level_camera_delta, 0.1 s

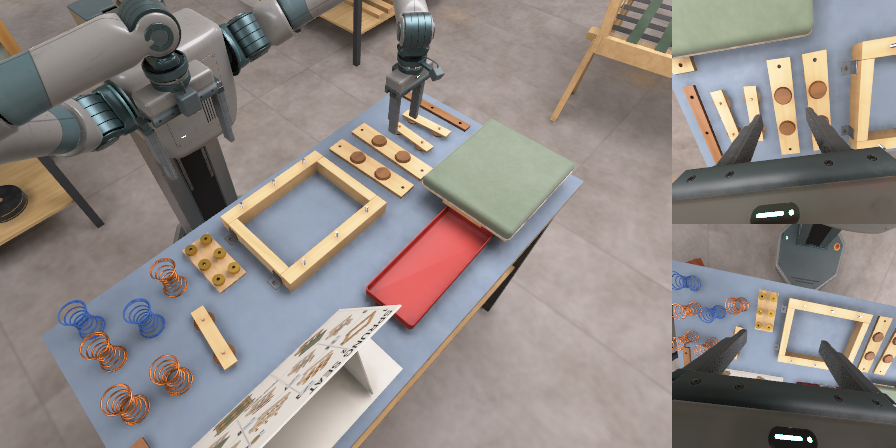R -279 579 586, 0 100 0, 68 0 73, 128. L 169 769 888, 1 100 0, -71 0 -70, 76. Base. Camera 1771, -2 82 58, 100 2 0

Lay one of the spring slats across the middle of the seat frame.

R500500500500500500500 L480570522500502500500 B500500500
